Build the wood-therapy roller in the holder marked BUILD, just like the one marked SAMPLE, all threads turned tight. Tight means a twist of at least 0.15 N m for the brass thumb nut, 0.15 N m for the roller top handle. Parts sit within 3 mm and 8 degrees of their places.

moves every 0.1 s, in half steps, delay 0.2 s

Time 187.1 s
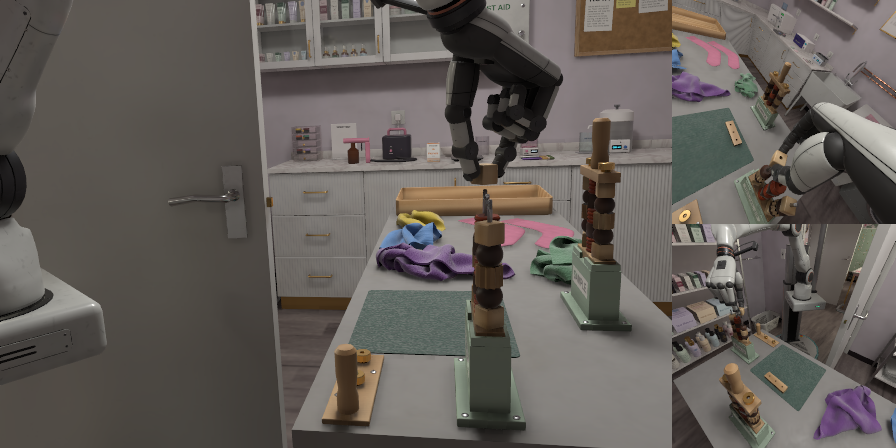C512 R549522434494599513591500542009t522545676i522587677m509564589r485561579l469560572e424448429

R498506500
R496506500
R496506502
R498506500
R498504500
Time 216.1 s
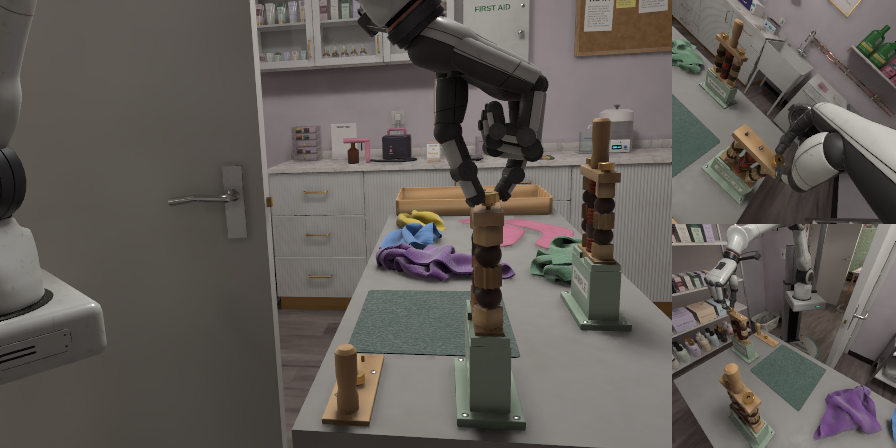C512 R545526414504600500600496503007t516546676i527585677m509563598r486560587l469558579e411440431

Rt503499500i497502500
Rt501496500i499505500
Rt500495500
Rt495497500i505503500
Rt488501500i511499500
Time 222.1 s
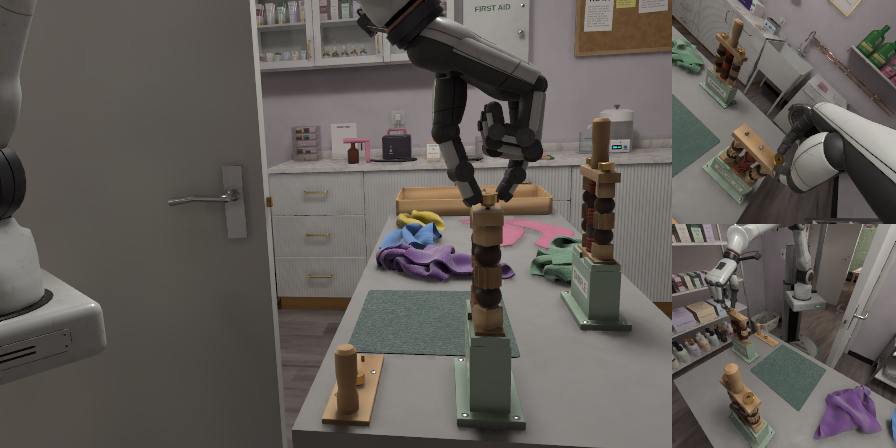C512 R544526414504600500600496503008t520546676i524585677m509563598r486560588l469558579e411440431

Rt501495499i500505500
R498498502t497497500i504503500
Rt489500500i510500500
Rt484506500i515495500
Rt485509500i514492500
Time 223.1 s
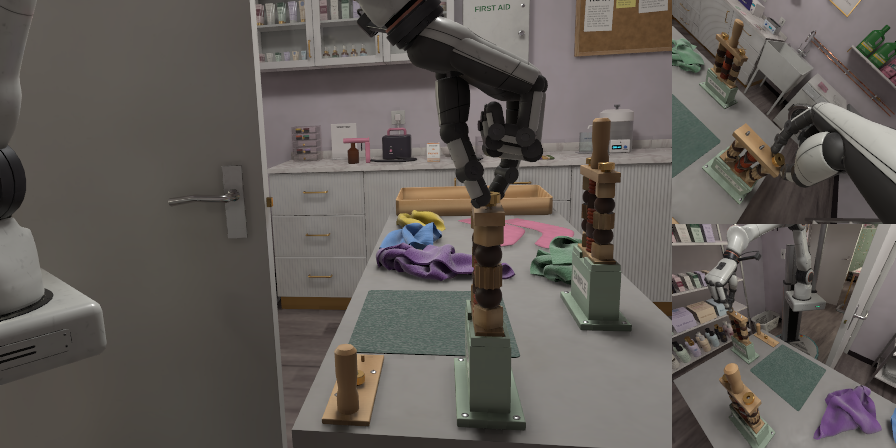C512 R544526414504600501600496503000t506554676i538580677m509564598r486560588l469558579e411440431

Rt510504499
Rt511504499i495494497
Rt511505498i494494497
Rt512506498i493493497
Rt512507497i492493496
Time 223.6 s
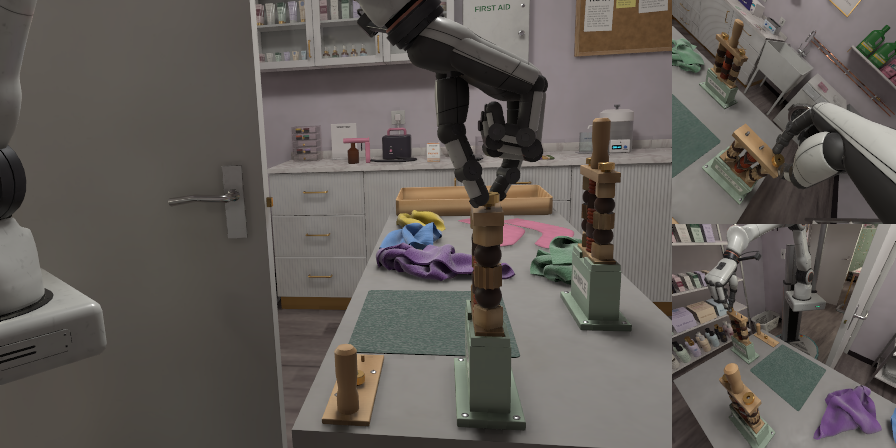C512 R544526414504600500600496503003t511549676i533583677m509564598r486560588l469558579e411440431

Rt512509497i493492496
Rt511510496i495491496
Rt508511497i498490497
Rt502498500i498503500
Rt501495500i500505500
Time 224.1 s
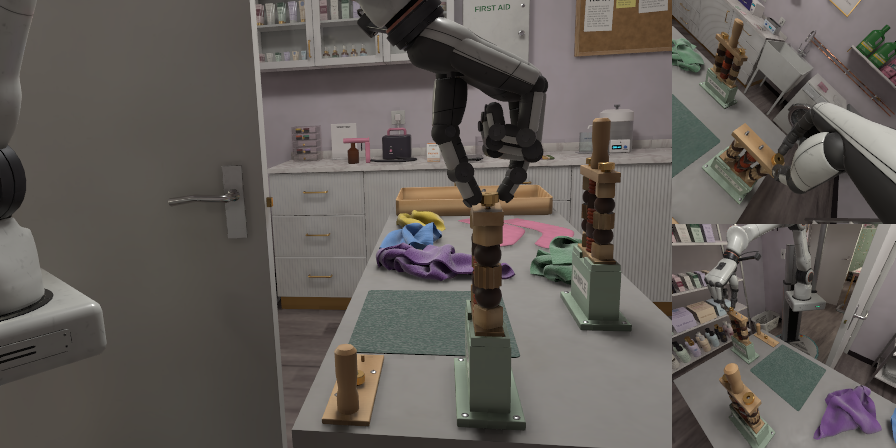C512 R544526414504600500600496503008t521546676i523586677m509563598r486560588l469558579e411440431

Rt499495500i502505500
Rt493498500i508502500
Rt486504500i513497500
Rt483508500i515492500
Rt489509500i510491500
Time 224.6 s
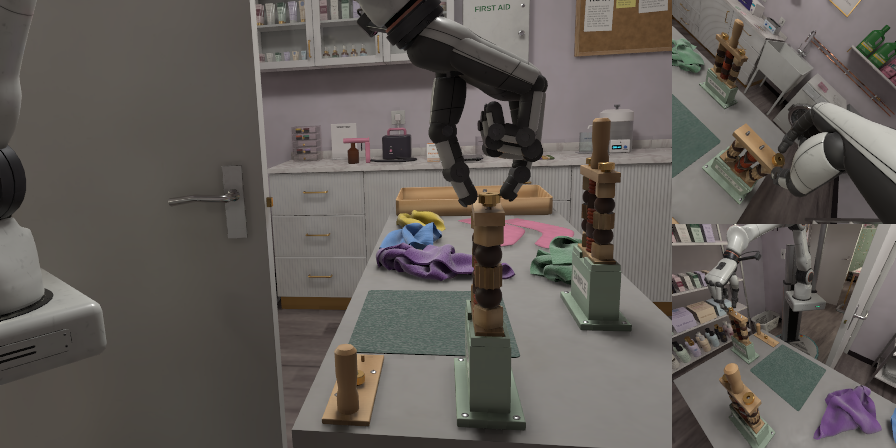C512 R544526414504600500600496503014t514542676i531590677m509564598r486560588l469558579e411440431

Rt497509499i502491499
Rt506511499i496490498
Rt509511499i494489497
Rt509506500i495492498
Rt509505499i495493497
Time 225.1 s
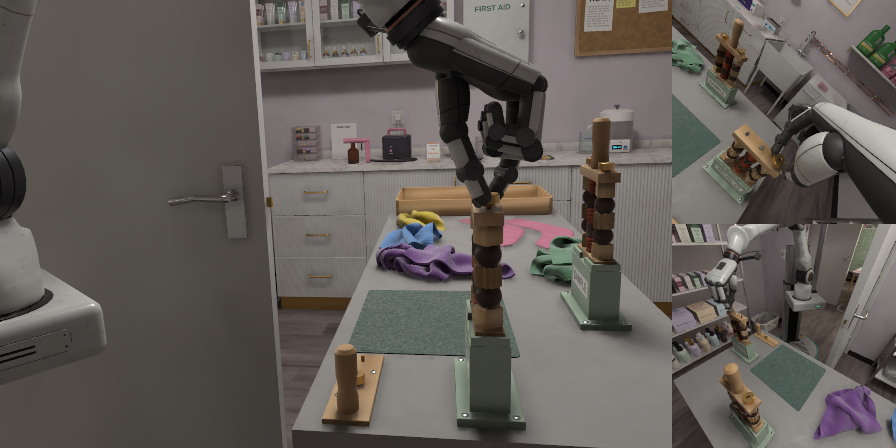C512 R544526414504600500600496503000t506554676i538580677m509564598r486560588l469558579e411440431

Rt510505499i495493497
Rt511505498i494494496
Rt512506498i493494497
Rt513507497i493493496
Rt512508497i493492496
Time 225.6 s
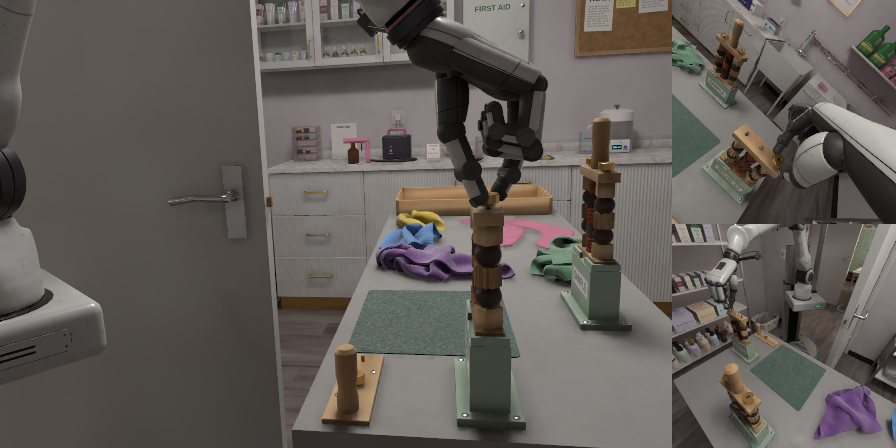C512 R544526414504600500600496503003t511549676i532583677m509564598r486560588l469558579e411440431

Rt511509497i494491497
Rt509510497i496490497
Rt504499500i498501500
Rt501495500i499504500
R498498502i500505500
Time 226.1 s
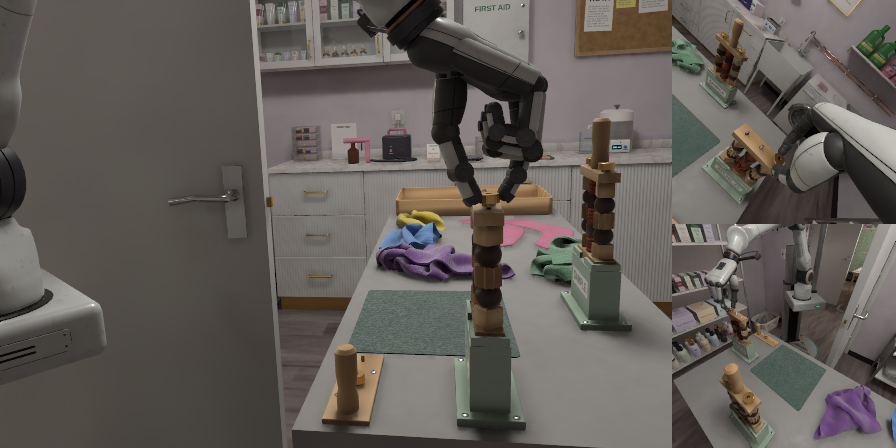C512 R544526414504600500600496503008t521545676i523587677m509563598r486560588l469558579e411440431

Rt495497500i505503500
Rt488502500i511499500
Rt483506500i515494500
Rt486509500i513492500
Rt494509499i506491499
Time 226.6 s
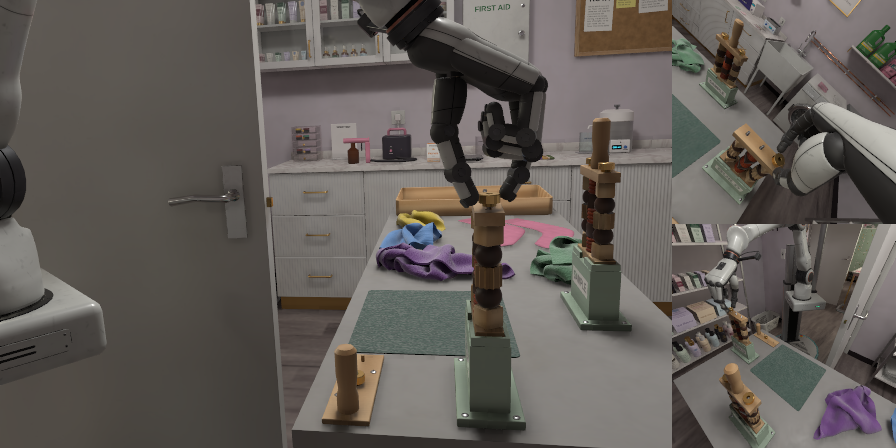C512 R544526414504600500600496503011t510544676i534589677m509564598r486560588l469558579e411440431

Rt503510499i498490498
Rt509511499i494489497
Rt510507500
Ri495493498
Rt510505499i495493497
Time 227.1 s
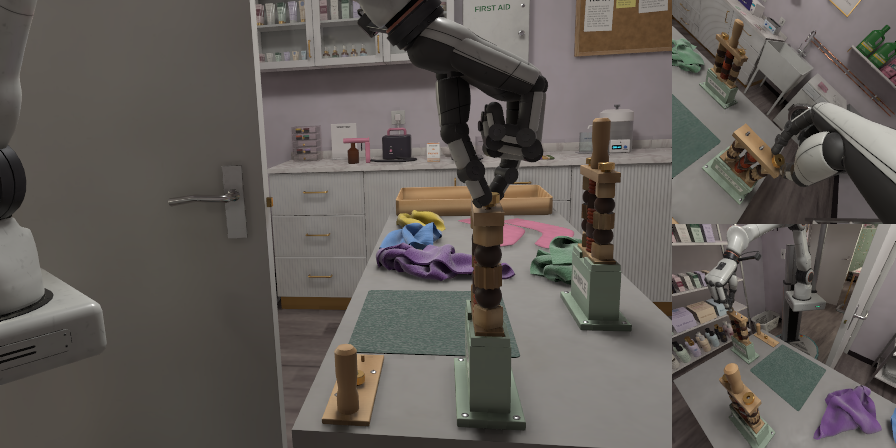C512 R545526414504600500600496503000t506554676i538580677m509564598r486560588l469558579e411440431

Rt510505498i494493497
Rt511505497i494493496
Rt512507497i493493496
Rt512508497i493492496
Rt511509497i494492497
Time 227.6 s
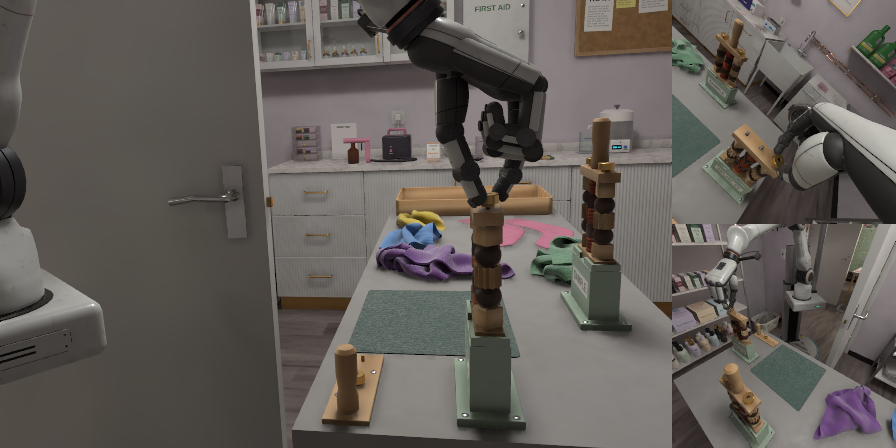C512 R545526414504600500600496503005t513548676i531584677m509564598r486560588l469558579e411440431

Rt510511497i496491497
Rt505500500i497501500
Rt502497500i498504500
Rt501495500i499505500
Rt498497500i503503500
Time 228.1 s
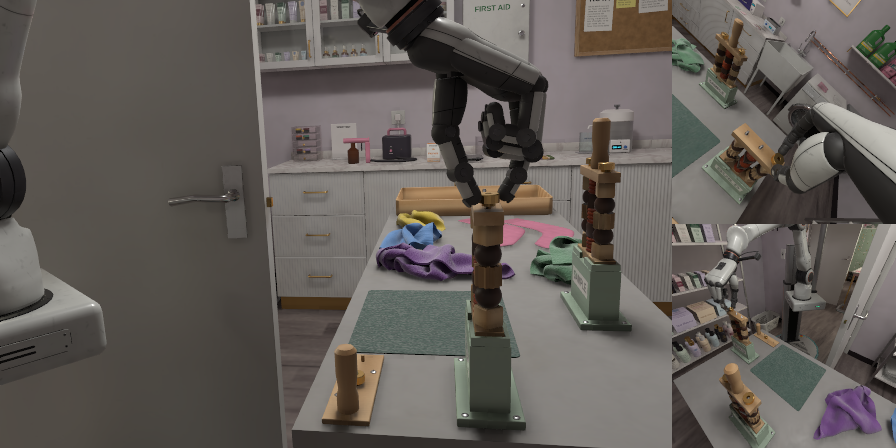C512 R544526414504600500600496503010t521544676i523588677m509564598r486560588l469558579e411440431

Rt491500500i509500500
Rt485505500i514496500
Rt484508500i514492500
Rt491509499i509492499
Rt500510499i501491498
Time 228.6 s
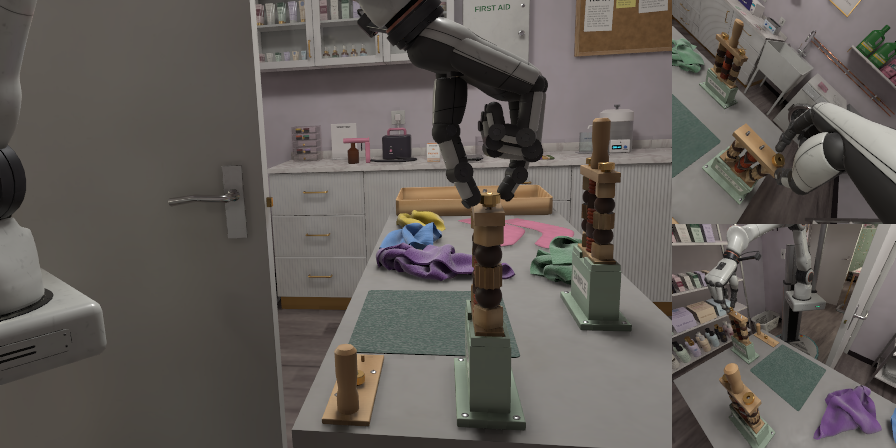C512 R544526414504600500600496503008t507545677i537586677m509564598r486560588l469558579e411440431

Rt507511499i495490498
Rt509510499i494489498
Rt509505500i495493498
hold
Rt510505499i495494497
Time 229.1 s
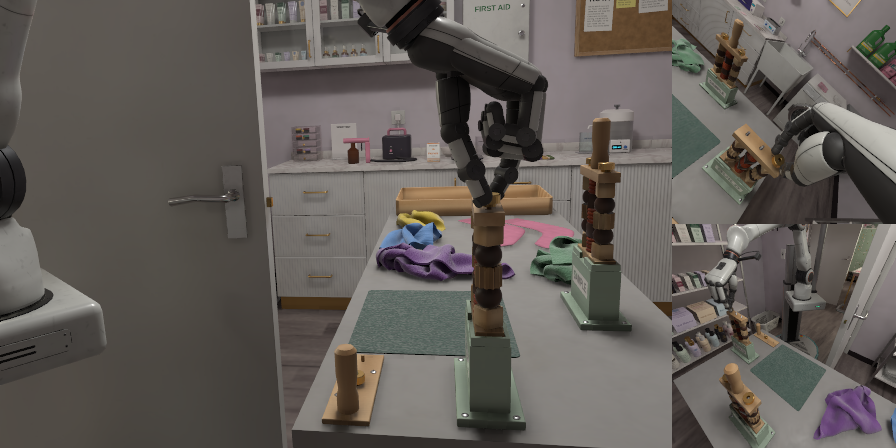C512 R545526414504600501600496503000t506554676i537579677m509564598r486560588l469558579e411440431

Rt511505498i494494497
Rt512505497i493494496
Rt513506497i493493496
Rt512508497i493492496
Rt511510497i494491497
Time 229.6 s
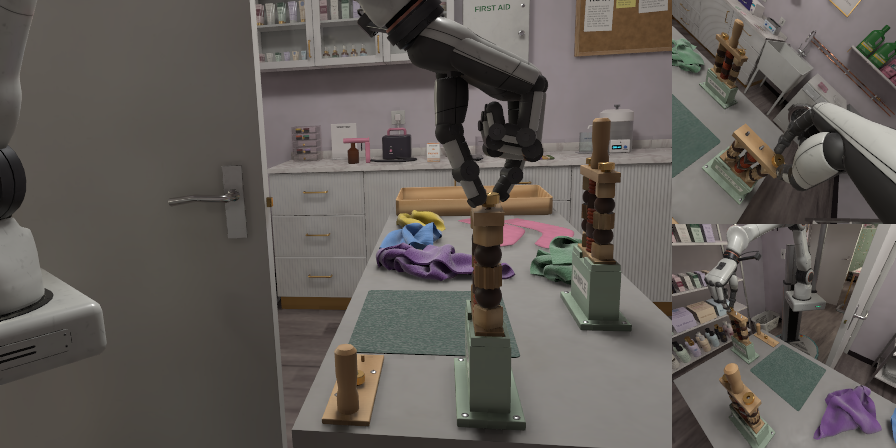C512 R545526414504600500600496503005t514547676i530584677m509564598r486560588l469558579e411440431

Rt509511497
Rt503498500i498502500
Rt501495500i499505500
Rt499495500i501505500
Rt494498500i506503500
